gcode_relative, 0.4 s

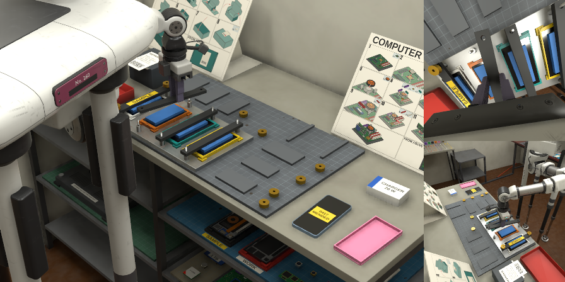R 706 77 950, 1 -1 -100, -48 -88 0, 23. Base. Camera -774 -891 1929, 73 42 -54, 49 -87 -2

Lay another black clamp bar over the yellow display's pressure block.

G91 G1 X-2.4 Y22.1 Z-15.1 A0.0 B0.1 C10.0 S16.5
